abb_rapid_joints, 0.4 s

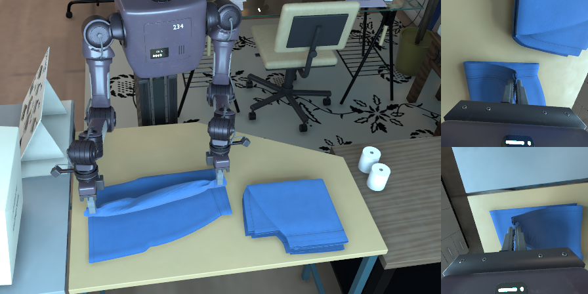R joints 20 7 13 99 9 -108 -103, 545 -359 122, 19 -3 -98, -97 17 -20, 4. L joints 14 -6 -17 99 -13 -105 110, 513 68 82, 17 -3 -99, 97 -17 17, 5. Torso joints 743. Base. Camera 1596 -366 1363, -67 27 -69, 33 94 5
T_ROB_R: MoveAbsJ [19.7,6.6,13.0,98.5,8.9,-107.9,-102.5], vmax, fine, tool0;
T_ROB_R: g_MoveTo 3.6;
T_ROB_L: MoveAbsJ [13.8,-6.2,-16.5,99.4,-13.0,-104.9,110.0], vmax, fine, tool0;
T_ROB_L: g_MoveTo 5.5;
Set_torso [743.4];
Set_base [0.0,0.0,0.0];

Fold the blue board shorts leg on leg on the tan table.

T_ROB_R: MoveAbsJ [29.4,8.8,10.6,79.5,8.1,-108.5,-101.2], vmax, fine, tool0;
T_ROB_R: g_MoveTo 0.0;
T_ROB_L: MoveAbsJ [22.0,-8.4,-15.8,85.9,-6.0,-109.3,103.7], vmax, fine, tool0;
T_ROB_L: g_MoveTo 6.9;
Set_base [0.1,-0.1,0.0];
